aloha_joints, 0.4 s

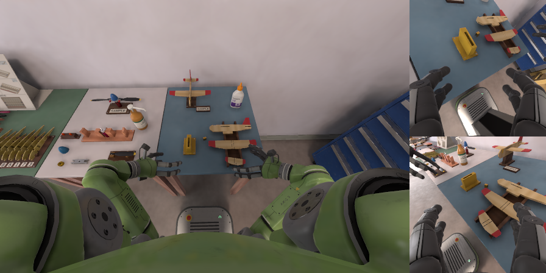R joints 51 -40 36 119 130 -153 86, 337 -183 133, 50 70 -51, 77 -63 -11, 126, tips 18 -74 147, 18 74 147, -18 74 147, -18 -74 147. L joints 34 -27 11 143 113 -150 120, 334 154 127, 43 -57 -70, -51 -79 34, 103, tips 18 60 147, 18 -59 147, -18 -59 147, -18 59 147. Torso joints 743. Base. Camera 100 -1 714, 53 -1 -85, -2 -100 0
[0.595, -0.474, 0.198, 2.501, 1.966, -2.616, 2.096, 0.81, 0.018, 0.060, 0.147, 0.018, -0.059, 0.147, -0.018, -0.059, 0.147, -0.018, 0.059, 0.147, 0.889, -0.702, 0.620, 2.076, 2.264, -2.663, 1.500, 1.00, 0.018, -0.074, 0.147, 0.018, 0.074, 0.147, -0.018, 0.074, 0.147, -0.018, -0.074, 0.147, 0.743, 0.000, 0.000, 0.000]

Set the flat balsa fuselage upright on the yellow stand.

[0.424, -0.400, 0.188, 2.420, 1.800, -2.437, 1.929, 0.61, 0.018, 0.049, 0.147, 0.018, -0.041, 0.147, -0.018, -0.041, 0.147, -0.018, 0.041, 0.147, 0.889, -0.681, 0.585, 2.093, 2.267, -2.666, 1.505, 1.00, 0.018, -0.074, 0.147, 0.018, 0.074, 0.147, -0.018, 0.074, 0.147, -0.018, -0.074, 0.147, 0.744, 0.000, 0.000, 0.000]
